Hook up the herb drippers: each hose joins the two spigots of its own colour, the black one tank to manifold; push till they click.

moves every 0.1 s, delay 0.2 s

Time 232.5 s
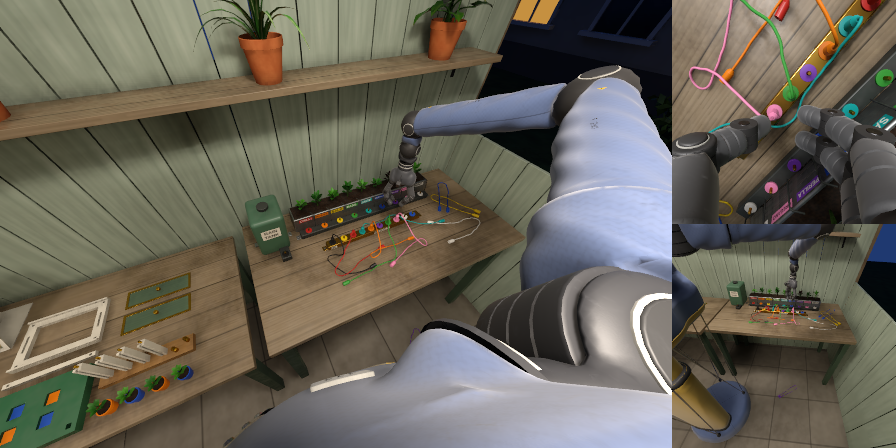C549 R568679439500600499408500540026t500475677i515523678m485524678e635544367

R477509444499457500500
R475510442499455500500
R476510441498455500500e502500499
R476510441498455501500e499500501
R476510441499455501500e497504502
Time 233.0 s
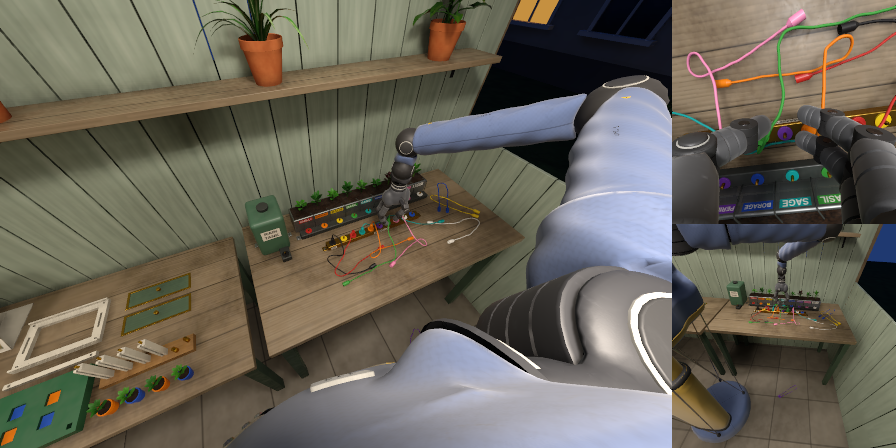C549 R557683410501600501407501463026t500475677i515523678m485524678e640547363

R476510442499455500500e494506505
R476509442499454500500e490506508
R476507443498456500500e486503511
R476505444498459500500
R478498448499469501500
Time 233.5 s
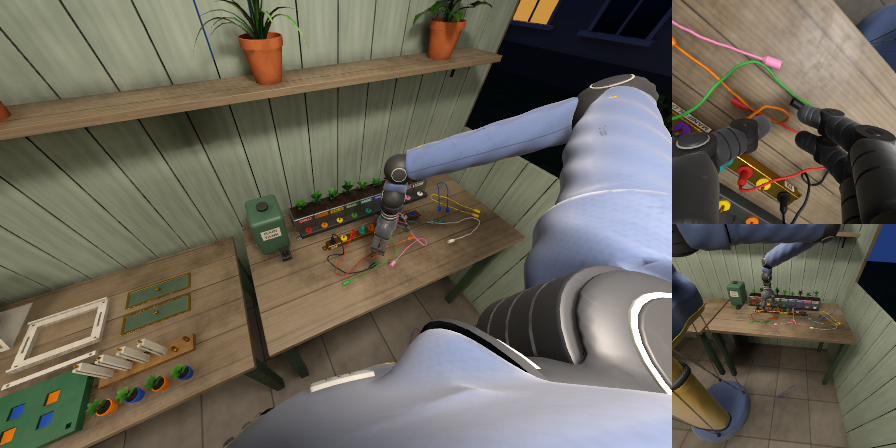C549 R544689378501600501469501405026t500475677i515523678m485524678e634548368

R482492454499480501500
R486487464499489500500e504524498
R489485473
R492487480
R495490488500500500500
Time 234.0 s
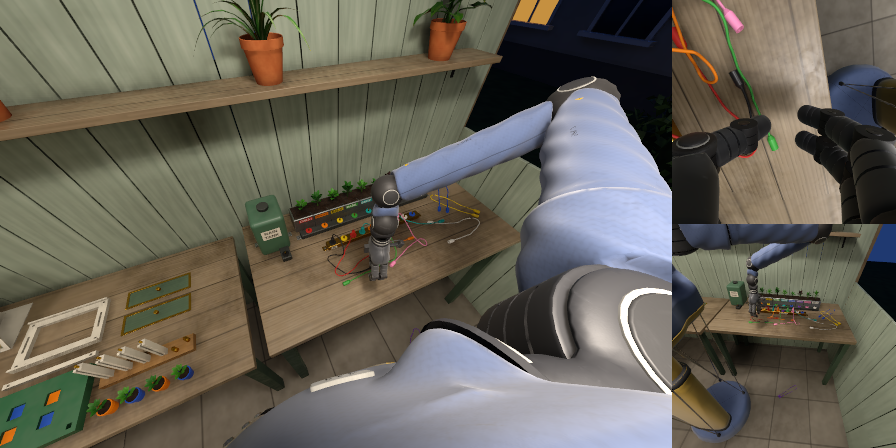C549 R535687355500600500512500401026t500475677i515523678m485524678e629555372

R497494495
R498498498
hold
hold
hold
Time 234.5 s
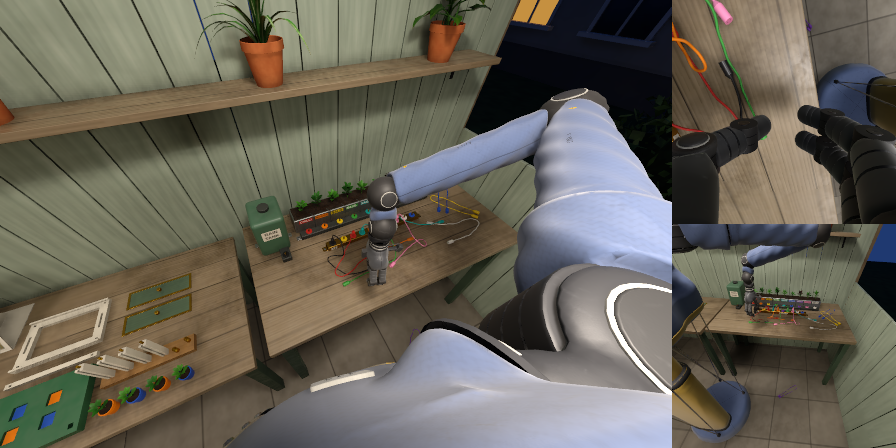C549 R533684350500600500512500401026t500475677i515523678m485524678e628556372

hold
hold
R498498498
hold
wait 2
B499498500
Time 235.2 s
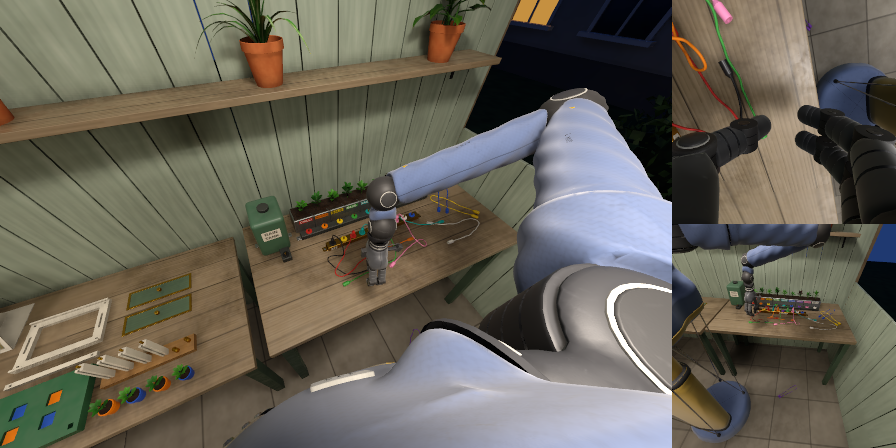C549 R532684350500600500512500401026t500475677i515523678m485524678e628555373

B495494500
B490489500
B485483500
B481478500
B477473500
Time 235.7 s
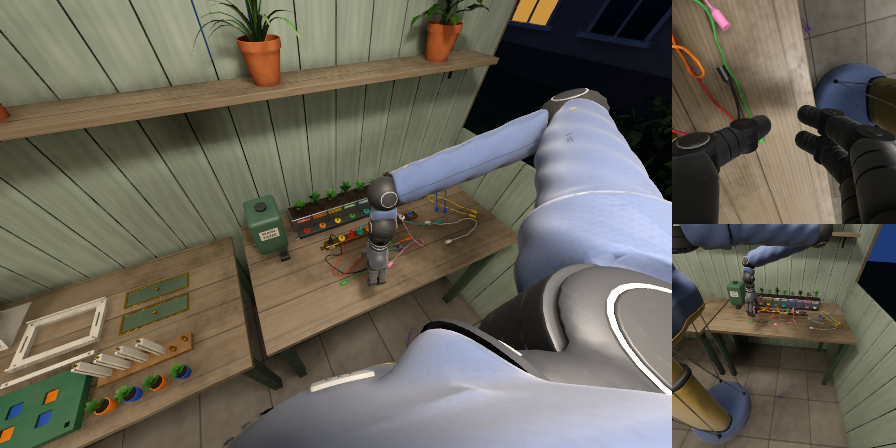C549 R534684350500600500512500401026t500475677i515523678m485524678e630555372

B473468500
B469464500
R499499499 B466461500
B465459500
B463457500
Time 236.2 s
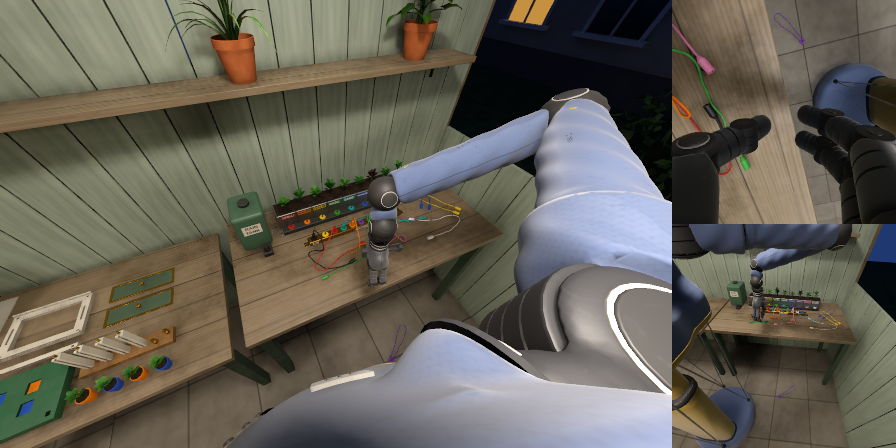C549 R533684350500600500512500401026t500475677i515523678m485524678e629555372

B462456500
B462455500
B462455500
B463457500
B465459500
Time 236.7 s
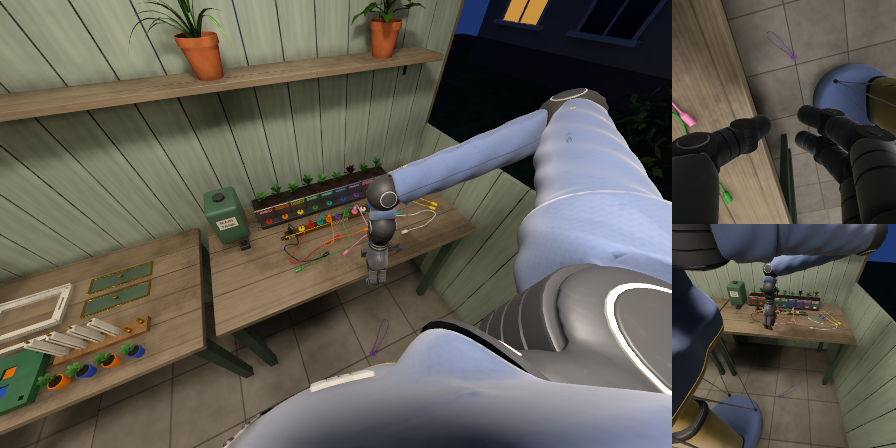C549 R532684350500600500512500401026t500475677i515523678m485524678e628555373

B467462500
B470465499
B473469500
B477474500
B481479500
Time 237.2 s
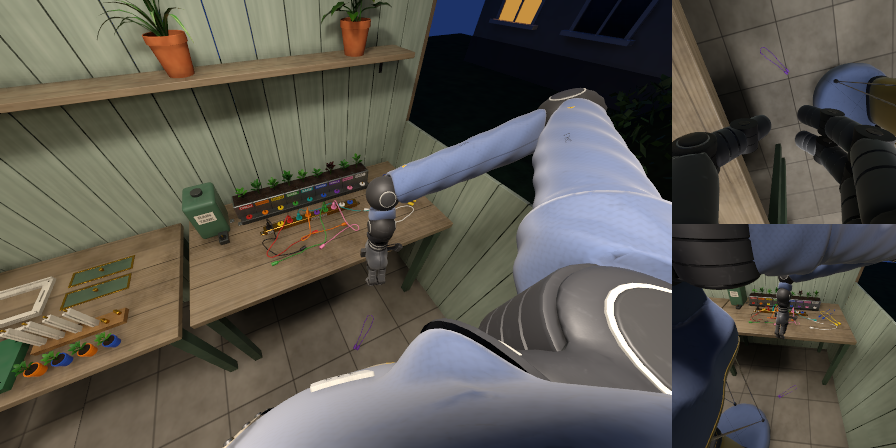C549 R532684350500600500512500401026t500475677i515523678m485524678e626556373

B487484500
B491489500
hold
hold
hold
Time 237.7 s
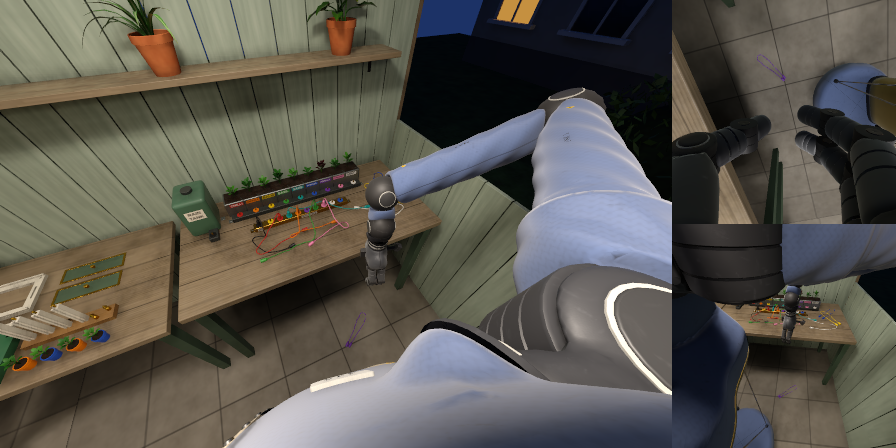C549 R531684351500600500512500401026t500475677i515523678m485524678e626556373

hold
hold
hold
R500500498
R499503499e503505497
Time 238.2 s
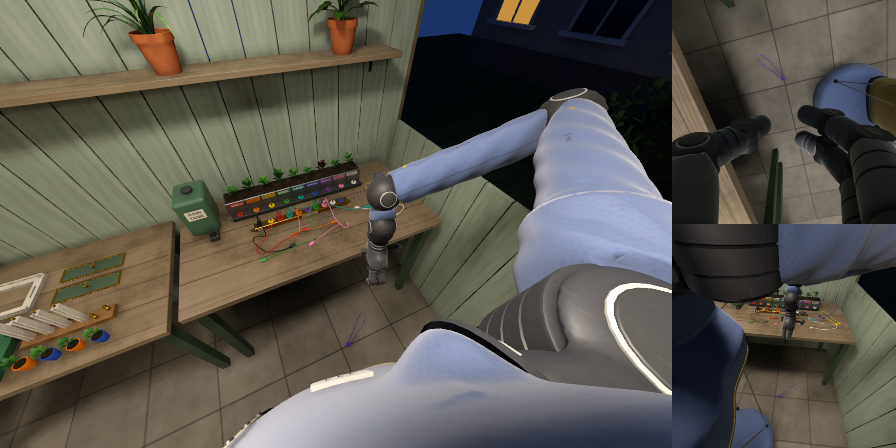C549 R533684350500600500512500401026t500475677i515523678m485524678e628555372

R498506499e505508498
R498509499e504512497
R499512499e506515497
R500514499e505516497
R500518498e505520497
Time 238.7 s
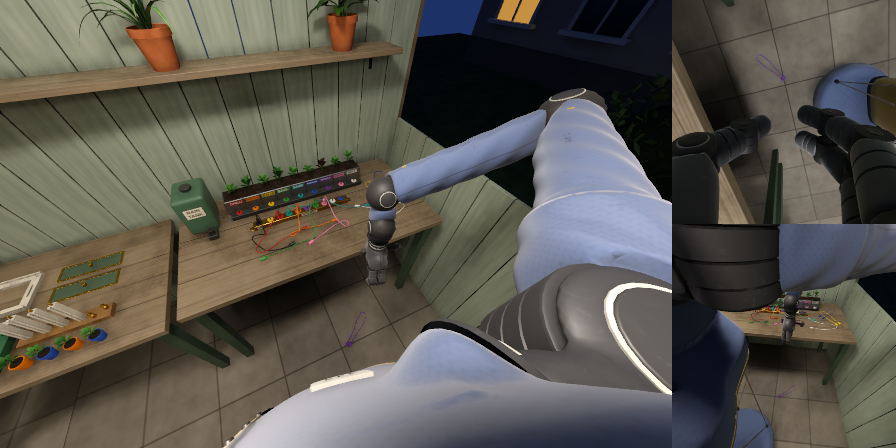C549 R532684350500600500512500401026t500475677i515523678m485524678e628556373

R499520498e505521498
R499523499e503523498
R499524499e503524498
R499521499e505523497
R500518499e506521496
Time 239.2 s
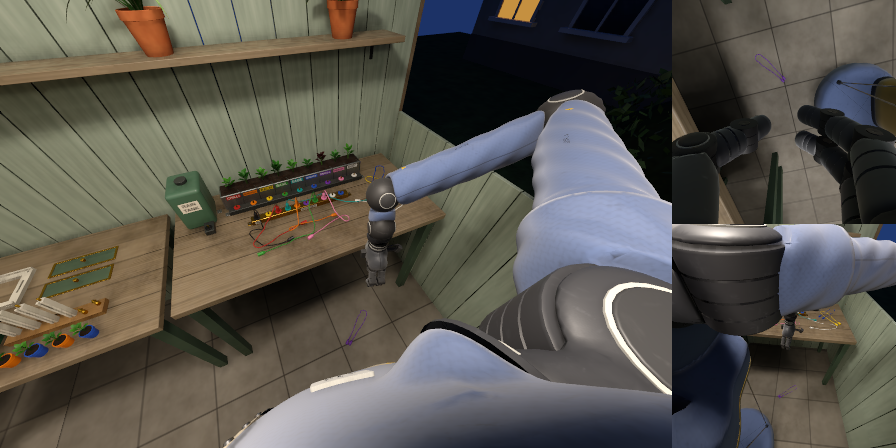C549 R532686350500600500512500401026t500475677i515523678m485524678e627556373

R500517498e505520497
R499520498e504521498
R499520499e503521498
R499520499e504523497
R499518499e505522497
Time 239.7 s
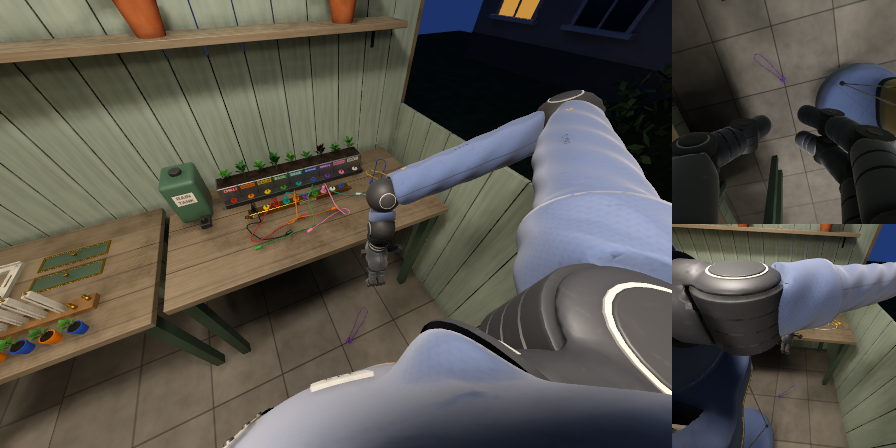C549 R532686350500600500512500401026t500475677i515523678m485524678e627556373

R500519499e505521497
R500521498e505523497
R499521498e504523498
R499521499e503522498
R499520499e504522498
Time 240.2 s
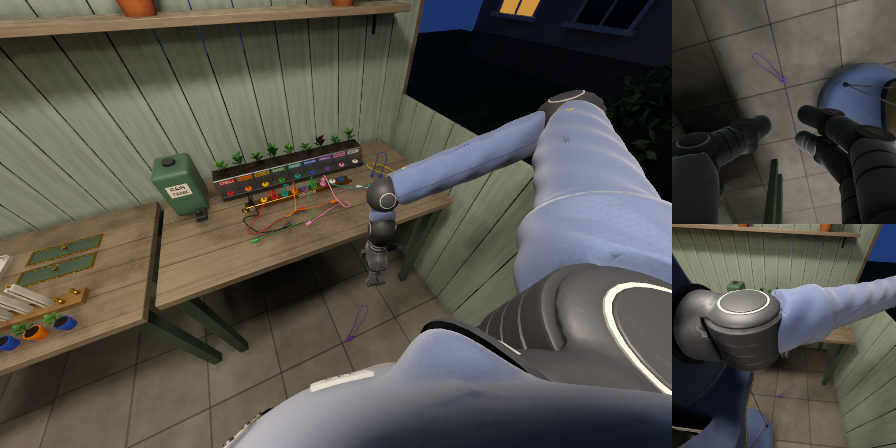C549 R532686350500600500512500401026t500475677i515523678m485524678e627556373

R500520499e505523497
R500521499e505523497
R499522499e504524498
R499522499e504524498
R500519499e504522497
